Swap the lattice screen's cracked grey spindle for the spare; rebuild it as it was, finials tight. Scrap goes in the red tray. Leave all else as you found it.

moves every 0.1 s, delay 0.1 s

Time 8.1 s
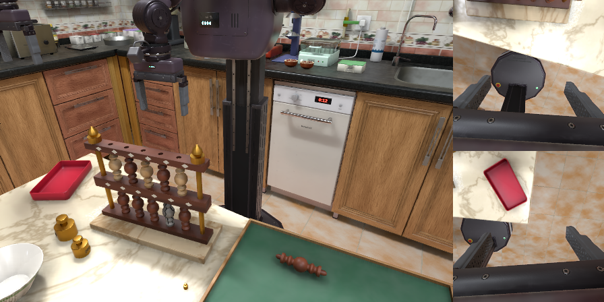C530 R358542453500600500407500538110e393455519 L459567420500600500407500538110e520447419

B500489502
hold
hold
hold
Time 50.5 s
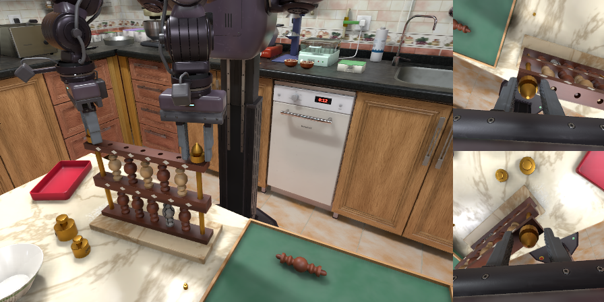C530 R426571391500600500444500583046e401467455 L485571368500600499402500517041e552481391

R499500501500503500500 L501500501500502500500
R500500501500515500500 L501500501500515500500
R501499501500530500500 L501500501500530500500
R501499501500542500500 L501499502500542500500e495492502
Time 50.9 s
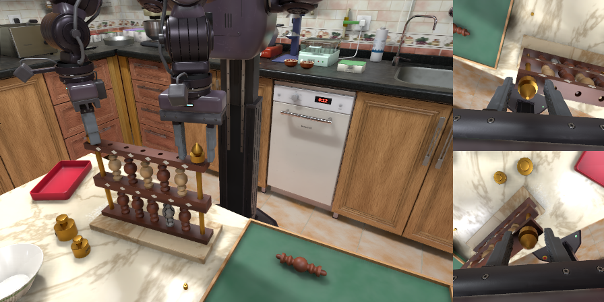C530 R426571391500600500453500588046e401468455 L485571368500600500404500527046e552481391

R500499502500550500500 L501499502500550500500
R500500502500553500500 L500499501500553500500e493487504
R500500501500554500500 L500499501499554500500
R500499501500554500500 L501499501499554500500
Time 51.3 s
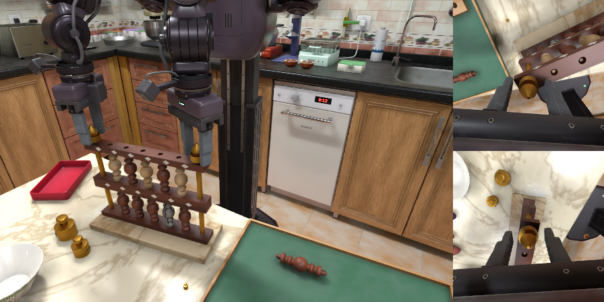C530 R426571391500600500523500597046e398473455 L485572368500600500446500584046e551476392

R500499501500554500500 L501500502500554499500e491489504
R501499502500554500500 L501499501500554500500
R500499502500554500500e501504497 L501499501500554500500e495496501
R500499501500554500500e503499497 L501499501500554500500e497502499
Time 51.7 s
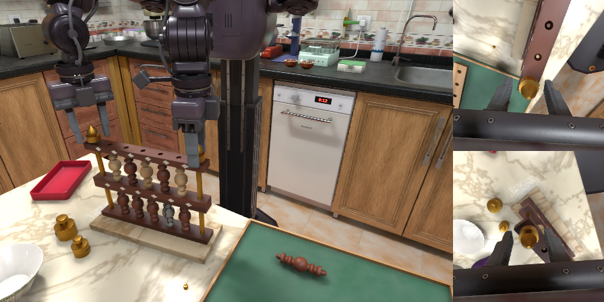C530 R426571391500600500587500549046e395479455 L485571368500600500526500597046e549470394

R501499501500554501500e504499497 L500499501500554500500e496502499
R501499501500554501500e503501497 L501500501500554500500e496501500
R501499501500555500500e502500498 L501499501499555500500e496500500
R501499501499555500500e502501498 L500499502499554500500e497502499
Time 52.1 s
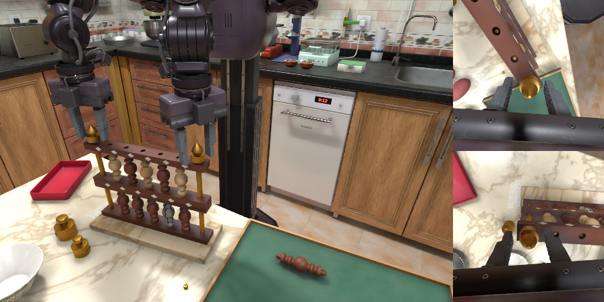C530 R426571391500600500595501468046e395478455 L485572368500600500589500546046e549470394

R500499501499553500500 L500499501500553500500
R500500501500546500500e502501497 L501499501500546500500e497504499
R500500502501536500500 L501499501500536500500
R501499501500520500500 L502500501500520500500
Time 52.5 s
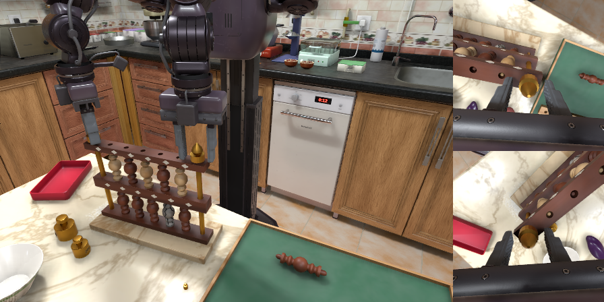C530 R425571391500600500545500410046e395479455 L485571368500600500595500470046e549470394

L501499501500507500500
R500499502500501500500
R501499502500500500460 L500499501500500500460
R501499501500500500460 L500499501500500500460
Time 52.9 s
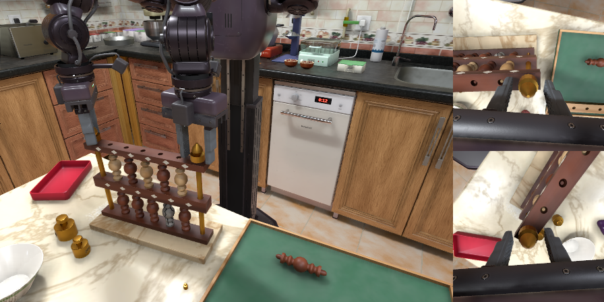C530 R426571391500600500527500404046e395479455 L485571368500600500588500453046e549470394

R501500501500500500460 L501499501500499500460
hold
R500499501500500500460 L501500502499500500460
R500499501500500500470
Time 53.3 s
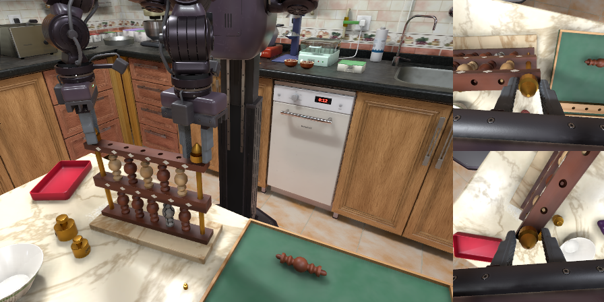C530 R426571391500600500527500404030e395479455 L485571368500600500588500453028e549470394

R500499501500497501500 L501500502500498500500
R500499501500485500500 L501500502500485500500
R500499501500470500500e505493498 L501500502500470500500
R500499501500458501500 L500500502500458500500
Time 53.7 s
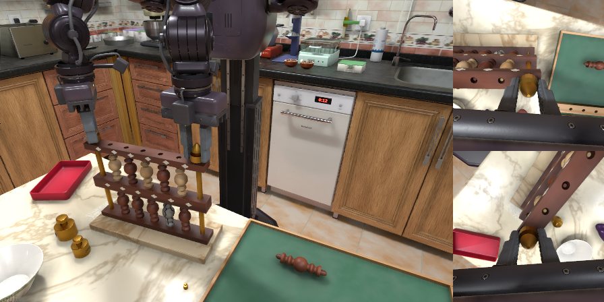C530 R426571391500600500537500407027e395479455 L485571368500600499593500462027e549470394

R500499501500450500500 L500500502500450500500
R500499501500446500500e508488498 L500500502500446500500
R500499501500446500500 L500499502500445500500
R500499501500446500500 L500499501500445501500
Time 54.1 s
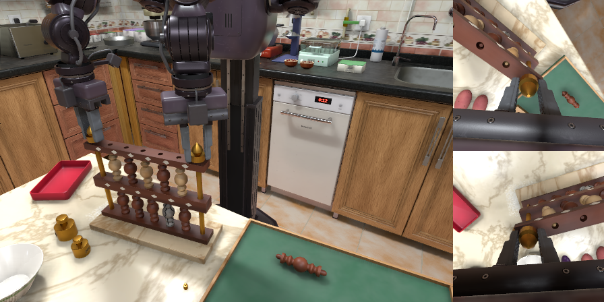C530 R426571391500600500589500455027e397474455 L485571368500600500594500533027e551476392

R500499502499446500500e505496498 L499499501500446501500e498504499
R500499502499446500500 L499499501500446500500e496500500
R500499501500446500500e502501497 L499499501500446500500e496501500
R500499501500446500500e500505497 L499499501500446501500e498502499
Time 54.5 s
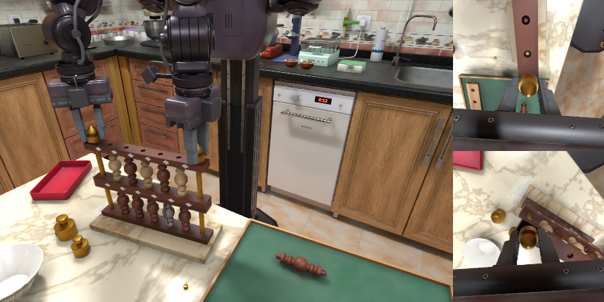C530 R426571391500600500593500536027e400470455 L485571368501600500539500592027e552478391

R500499501500446500500e501502498 L499499500499446501500e497500500
R500498501500446500500e501503498 L499499500499446501500e497501500
R500499502500446500500 L499499500500446501500e496500500
R500500501500446500500 L499499500500446501500e497502499
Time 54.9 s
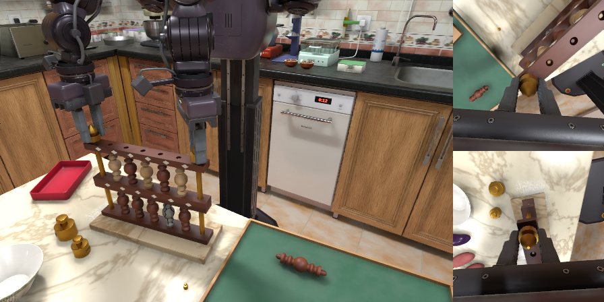C530 R426571391500600500536500593027e399471455 L485571368500600500458500591027e552478391

R500499501501447500500 L499499500499447500500
R500499501500454500500 L499499500499454500500e499508498
R500498501500464500500 L500499500499464501500
R500497502500479500500 L500497500499479501500
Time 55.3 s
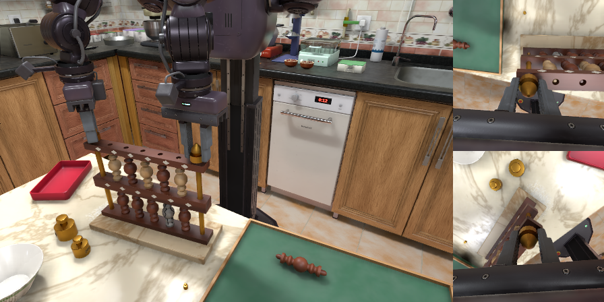C530 R426571391500600500460500592027e402466455 L485571368501600500406500535027e552480391

R501496501500493500500 L500496500500493500500
L500497500500499500500
L500498500
hold
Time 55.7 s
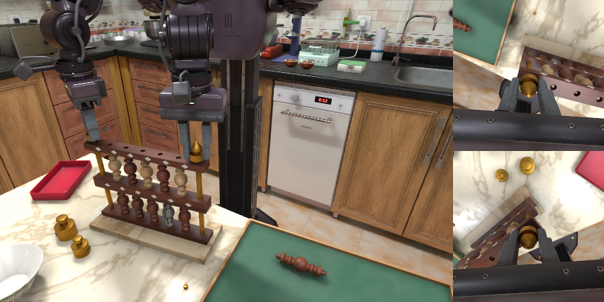C530 R426570391500600500444500583027e403464455 L485571368500600500401500517027e553481391

hold
R500494501 L500494500e497495501
R500488501 L501490500e497489503
R500486502 L505487498499503500500e500486504
R501488502500502500500 L511487498500507500500e505488504
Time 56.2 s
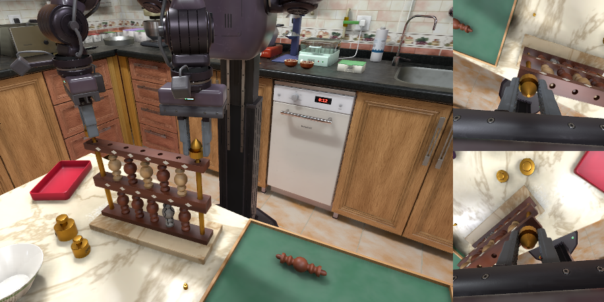C530 R426567391500600500444500583027e403463456 L485568368500600500402500518027e553479391

R501492502500513500500 L519491495500512500500
R501496501500526500500 L526497493500516500500
R501499500500537500500 L529499491500519500500
R500500501500543500500 L530500490500519500500
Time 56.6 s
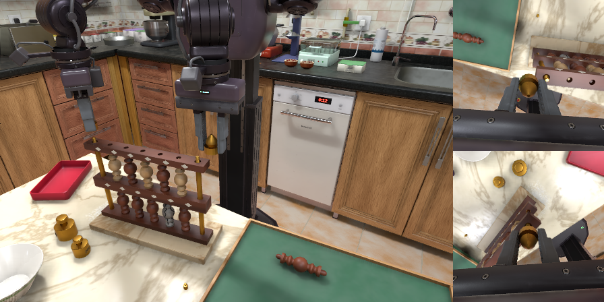C530 R426564391500600500469500595027e402463457 L494565364500600500407500537027e559475393

R500500502500546500500 L530501491500518500500
R500499502500547500500 L529501492500519499500e515498504
R500499502500547500500 L526503493499519499500e511497504
R500499502500546500500 L522506494499519500500e510503502
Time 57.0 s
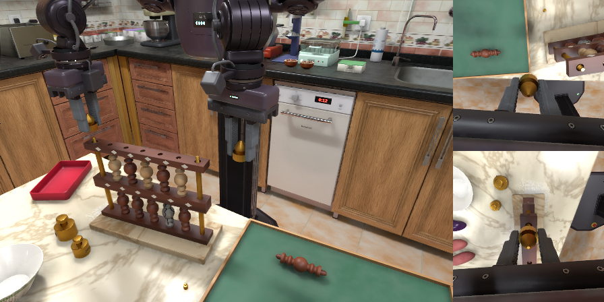C530 R426565391500600500539500592027e399468457 L507566359500600500422500563027e568474395

R500499501500546501500 L516512495500519500500
R500499501500547500500 L512518497500518499500
R500500501500547500500 L506522499500518500500
R499500502500546500500e502502497 L502526501500519500500
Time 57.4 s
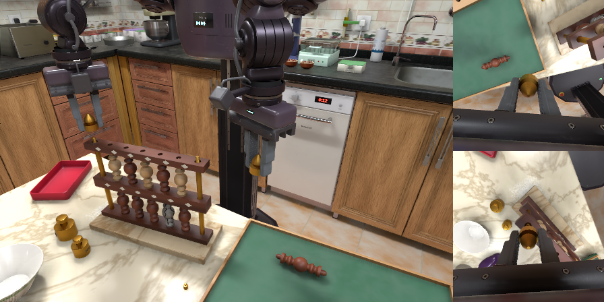C530 R426565391500600500590500544027e396473456 L514573357500600500443500582027e572476395

R499499502500540500500 L500527501499519500500e494517493
R500498502499532500500 L500528502499519500500e497523493
R497500505500520500500 L501528501500519500500
R491500508500511500500 L500528501500519500500
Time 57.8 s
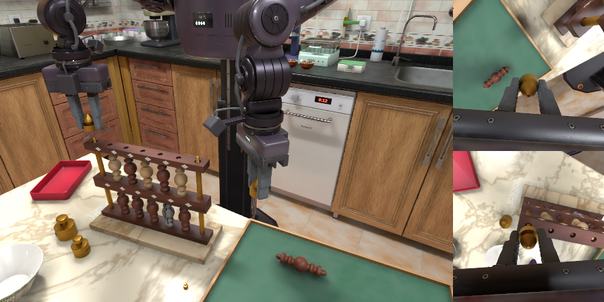C530 R426565391500600500600500490027e396474456 L514586357500600500470500595027e572483393

R483499513500511500500 L499528501500519500500e494518495
R476500519500515500500 L499528502500518500500e494521495
R472501522500517500500 L500528502499518500500
R471501522500517500500 L500527501499519500500
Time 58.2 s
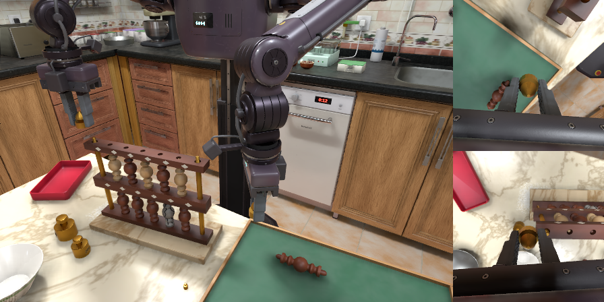C530 R417565397500600500595500470027e390475462 L514599357500600500498500600027e569490391

R472503521500518500500 L500527501500519500500e492520496
R474507519500518501500 L500528501500518500500
R480514516500518501500 L501526501500516500500
R486521512500518500500 L500521501499513500500
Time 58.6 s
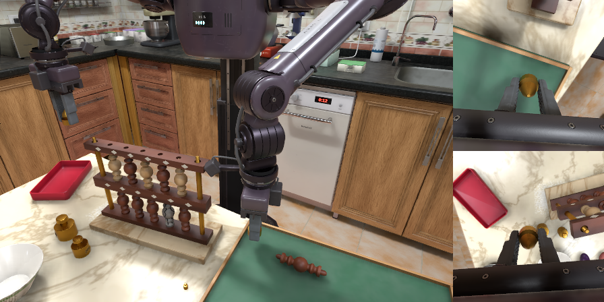C530 R405568406500600500584500445027e382478473 L514612357500600500527500596027e566498390

R492529508500518500500 L500515501499508500500e494514499
R496535504500518500500 L501510501e498514500
R499539502499518500500 L501506501
R500540501499518500500 L501503500
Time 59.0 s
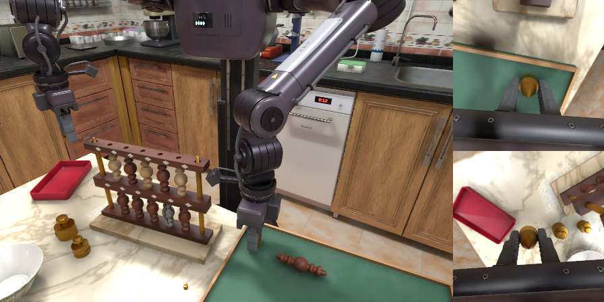C530 R402582409500600500565500424027e380485475 L514619357500600499536501593027e564503390

R500541501500518500500
R500542501500518500500 L501500501500500500500
R501542501499518500500
R501541501499518500500e506522488
